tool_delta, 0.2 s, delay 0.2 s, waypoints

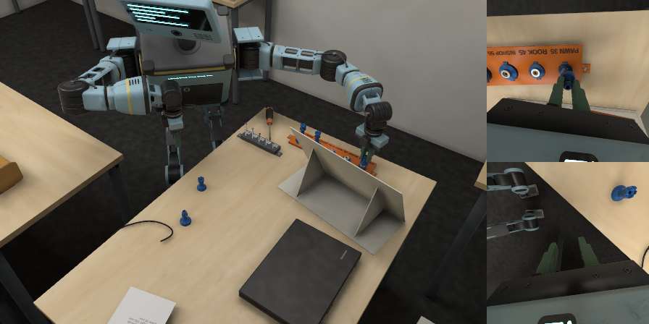R -243 1031 1205, -1 100 0, 27 0 -96, 40. L 466 1084 1173, 0 100 0, 62 0 -78, 17. Base. Camera 1898, 0 69 73, 100 0 0

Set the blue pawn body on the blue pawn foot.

R501500500500500502500 L501496506500500500484 B500500500
